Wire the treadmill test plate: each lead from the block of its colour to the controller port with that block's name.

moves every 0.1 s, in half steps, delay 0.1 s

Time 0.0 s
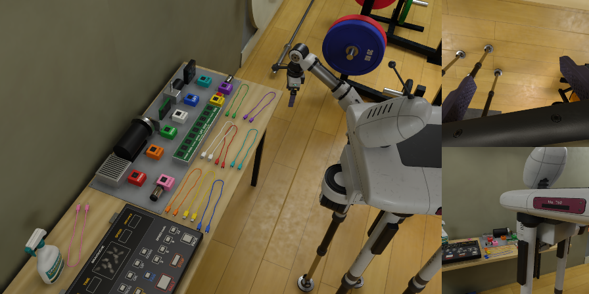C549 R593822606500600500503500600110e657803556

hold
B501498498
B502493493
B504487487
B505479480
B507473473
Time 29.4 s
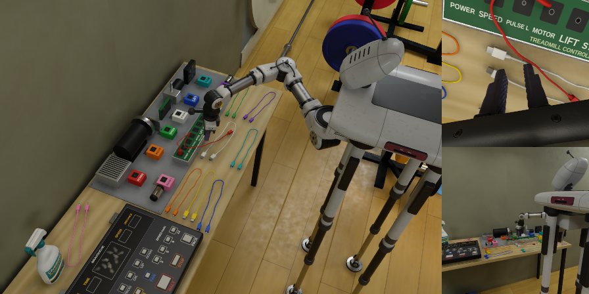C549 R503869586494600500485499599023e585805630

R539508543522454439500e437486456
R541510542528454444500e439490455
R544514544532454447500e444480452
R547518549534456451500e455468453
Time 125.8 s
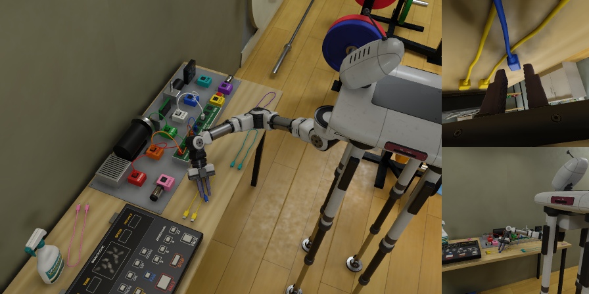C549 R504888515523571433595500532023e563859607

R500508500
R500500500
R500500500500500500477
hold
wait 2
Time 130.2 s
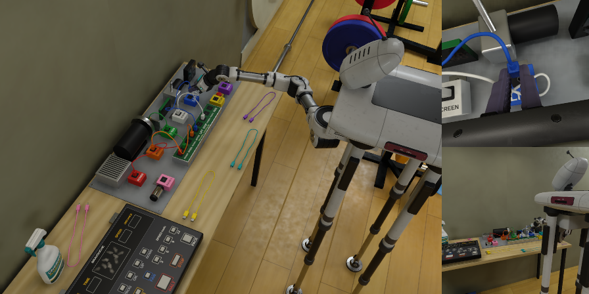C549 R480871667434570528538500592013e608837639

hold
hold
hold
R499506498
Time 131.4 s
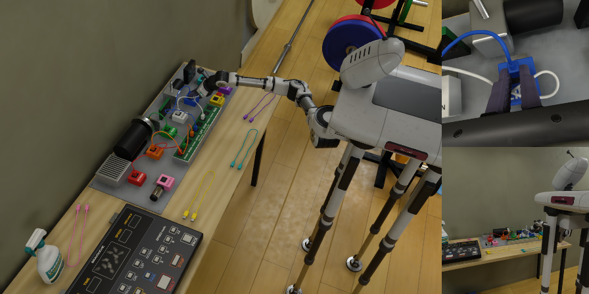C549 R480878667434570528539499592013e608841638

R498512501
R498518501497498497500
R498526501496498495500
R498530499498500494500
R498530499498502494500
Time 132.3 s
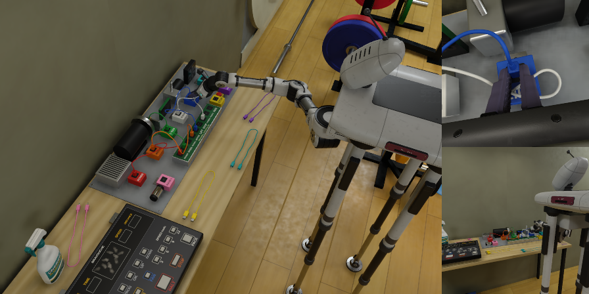C549 R480879667435571527538500592013e608842638

R499498498
R499496498501500502500
hold
hold
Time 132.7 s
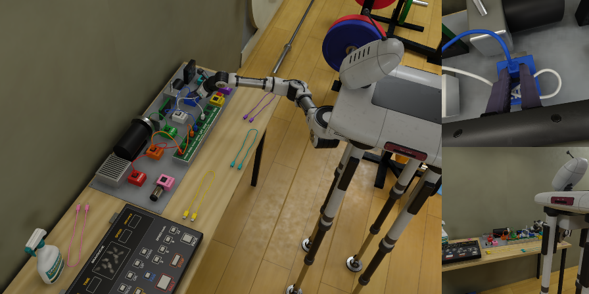C549 R480879667435570528539499592013e608841638

hold
R498496499500498500510
hold
hold
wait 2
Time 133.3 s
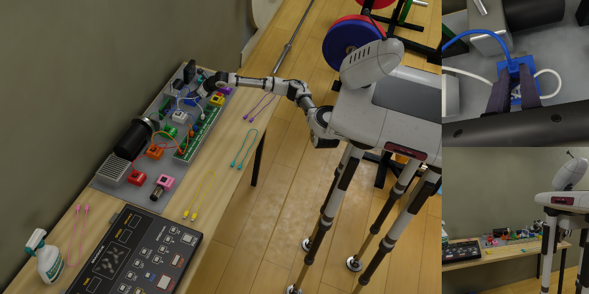C549 R480879667435571527538499592013e608841638

R502502501
hold
hold
R500500500
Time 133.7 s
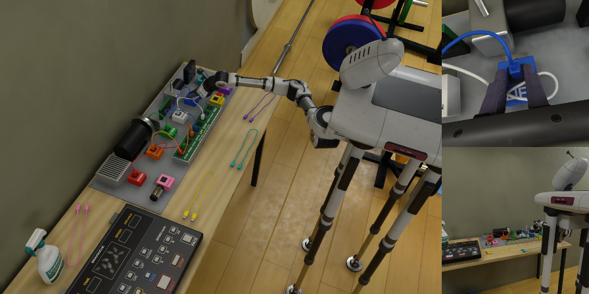C549 R480879667434570527538499593023e608841638

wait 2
R519476493
R537450485500502500500
R549418482497506497500e539456514
R546406480495510491500e524438512
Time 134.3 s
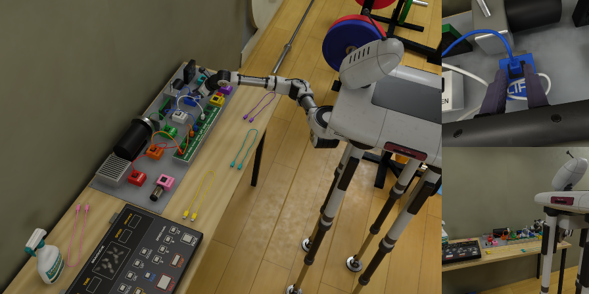C549 R484874666434570528538499592023e612840639

R539396478491518482500e502416508
R537402469486526475500
R542422444483534470500
R551452418478540467500e464428492
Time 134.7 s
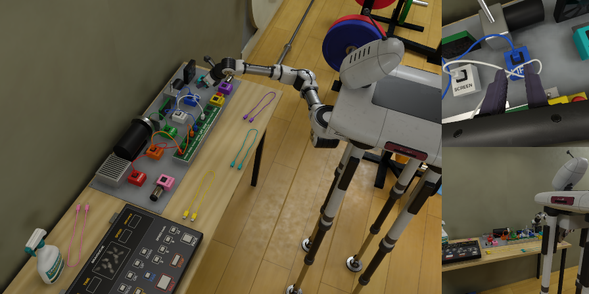C549 R492855661445578530549500587023e613825641

R558478404473544464500e461440488
R559494402469546463500e459456487
R557506402465548464500
R556512405459550466500
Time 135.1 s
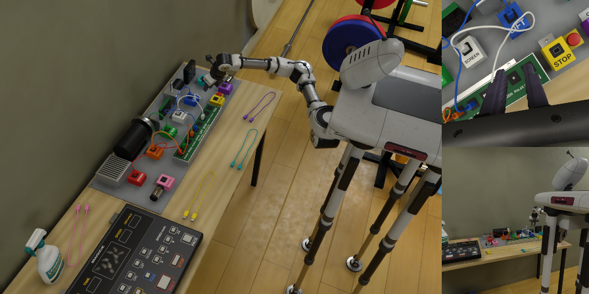C549 R503849643473593527572500570023e606813639

R555518409456550469500e479494493
R555524409455550474500e498494499
R554530412452550478500e512514505
R554534412451550481500e526544511
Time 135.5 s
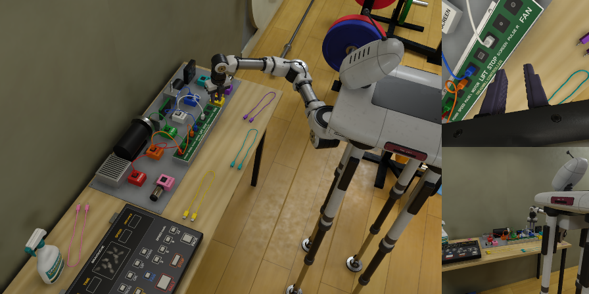C549 R514852625498600504591500542023e602812638

R552540412448550486500e542566515
R552542412450550492500e556574515
R552544412451548496500
R554548412452546499500
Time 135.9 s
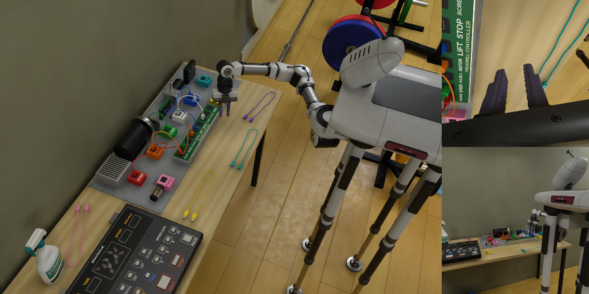C549 R524859607502595470600501508023e610822640

R553544410453544503500
R554548407458540506500
R552546408464534506500e599594475
R551546410469528507500e594584466
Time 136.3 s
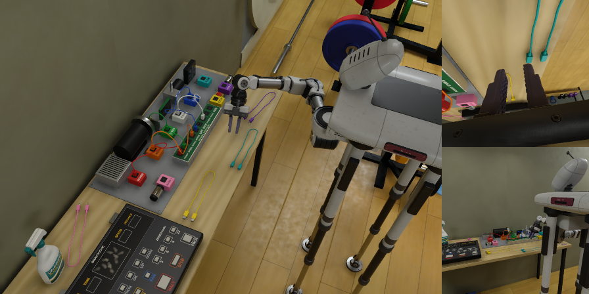C549 R534869590487582444598501478023e628842640

R549542417479520506500
R543536427487514504500
R526522455494506502500
hold
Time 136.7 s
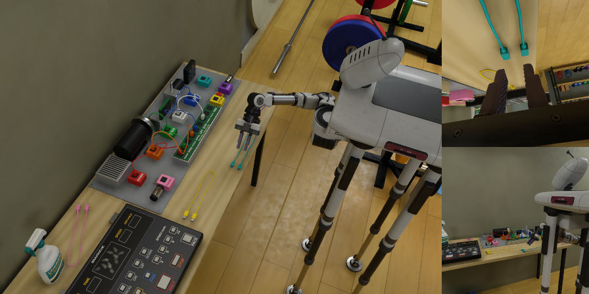C549 R544877573474572435593500463023e644856633

hold
hold
hold
R495512476
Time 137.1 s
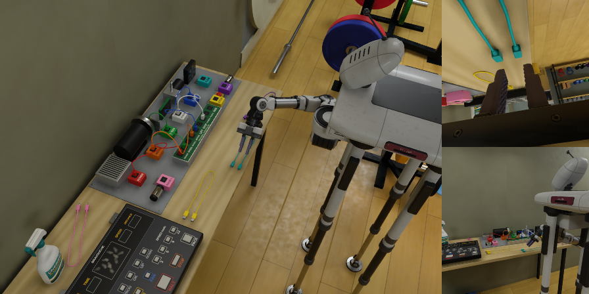C549 R545879571474571435593500462023e645858632

R489526455
R487538448
R488542460
R493540475
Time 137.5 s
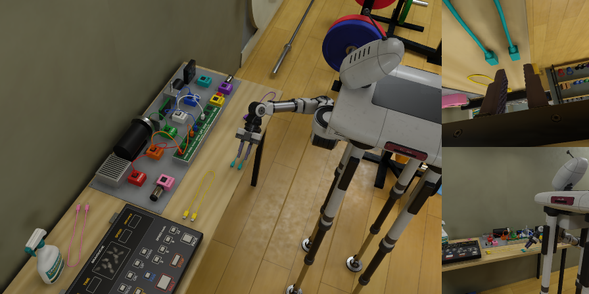C549 R543883564474571435593500463023e642860632

R496536487
R497522497
hold
hold
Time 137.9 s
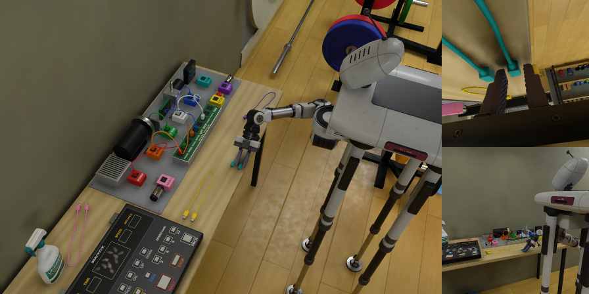C549 R542890560474571435593500463023e641864630

R500500500500500500477
hold
hold
hold
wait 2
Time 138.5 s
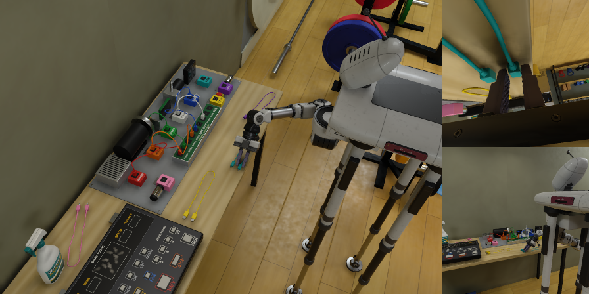C549 R542890560474571435593500463014e641864630

hold
hold
R499472504502498499500
R496444514504496499500
R486434539513486496500
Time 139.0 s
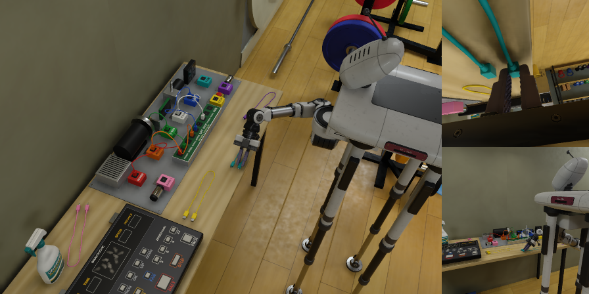C549 R542887561474572435593500463013e640863631

R477444565523476493500e436418539
R466454585533466491500e416400539
R462464592540460493500e413398529
R462472592546454495500
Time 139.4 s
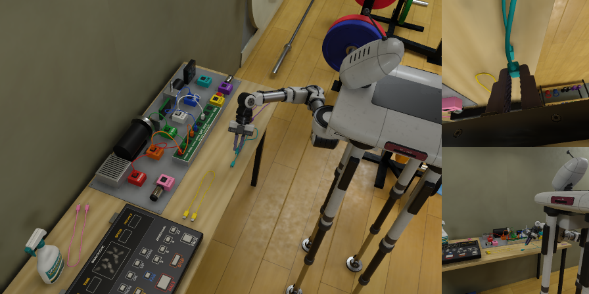C549 R537876574489583445598500481013e628848638

R464476590549450498500
R466480585552450501500
R468482582552450508500
R468484578552448514500
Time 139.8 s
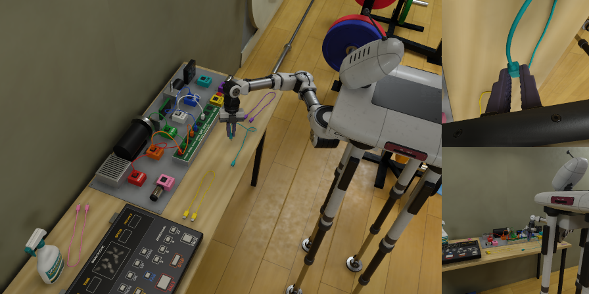C549 R530871592504597475599500515013e612830640

R470486577551448518500e486438496
R472486575550448523500
R474486574547448526500
R476486576544448529500
